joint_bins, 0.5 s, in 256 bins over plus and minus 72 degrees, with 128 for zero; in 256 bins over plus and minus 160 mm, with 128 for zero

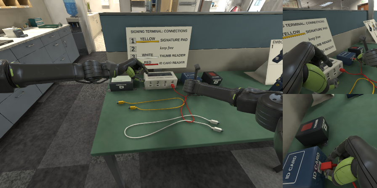R joints 92 25 -114 64 -143 70 -3, 740 -292 37, 85 2 -52, -5 -99 -12, 3, tips 10 34 124, 17 59 126, 7 45 63, -10 43 56, -22 41 51. L joints 115 45 -117 103 -128 1 -95, 561 38 192, 18 -71 -68, -80 30 -52, 16, tips 15 -25 125, 15 -69 126, 6 -43 74, -10 -40 66, -21 -39 59. Torso joints 271. Base. Head 5 39. Camera 105 8 451, 77 7 -63, 9 -100 0

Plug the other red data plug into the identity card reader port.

128 127 129 125 130 127 127 0 127 129 128 128 127 127 128 128 128 128 128 128 128 128 128 128 128 128 128 128 128 128 43 128 128 128 128 128 128 128 128 128 128 128 128 128 128 128 128 128 128 128 128 128
